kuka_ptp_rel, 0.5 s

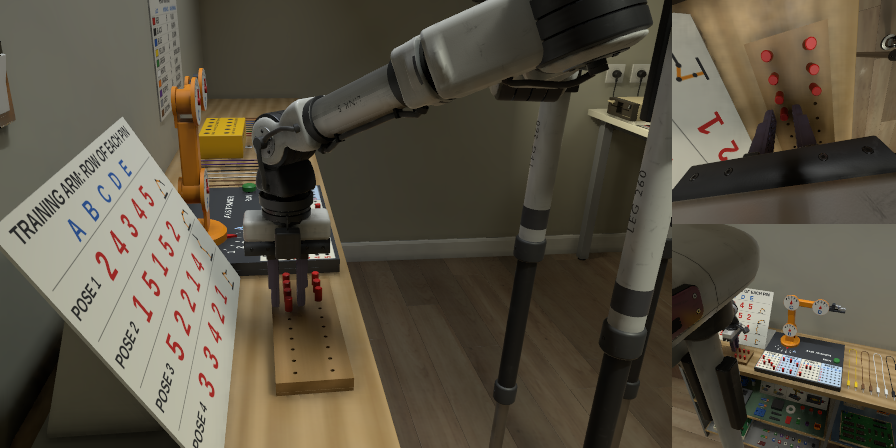R joints -77 105 111 128 91 64 41, 595 112 40, 0 -1 -100, -100 0 0, 24. Torso joints 660. Camera 610 815 430, -11 -92 -37, -99 11 1

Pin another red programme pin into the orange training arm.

PTP_REL {A1 0.09, A2 -0.14, A3 0.28, A4 -0.12, A5 0.24, A6 -0.09, A7 -0.01}
GRIP(0.0)
